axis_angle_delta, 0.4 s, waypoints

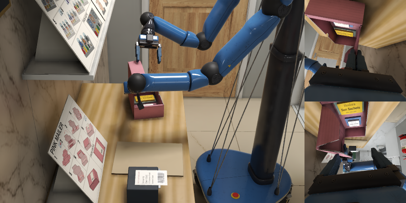R 544 -60 220, 9 79 -61, -99 0 -15, 94. L 634 87 143, -2 -79 -61, 100 -2 -1, 8. Base. Camera 795 1629 1061, -13 -83 -53, -99 15 1

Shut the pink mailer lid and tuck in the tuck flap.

right position: 2.3 0.8 3.9; rotation: -0.97 -0.21 -0.11 9.3
left position: 0.0 1.7 0.6; rotation: -0.45 0.22 -0.86 0.1; gripper: 6.8
base: 0.0 0.0 0.0
